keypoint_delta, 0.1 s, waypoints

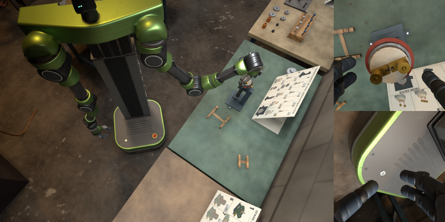R -537 1638 517, 52 84 13, 44 -40 81, 29, tips 0 -24 145, 12 23 147, -12 23 146. L 470 1028 646, 2 100 -1, 84 -1 54, 90, tips 0 54 146, 12 -53 147, -12 -53 147. Base. Camera 2042, -2 92 40, 100 2 0

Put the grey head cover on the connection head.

R499500500503498503499502496i500500500m500500500 L506456466496500498504500502t500501500i500500500m500500500 B500500500
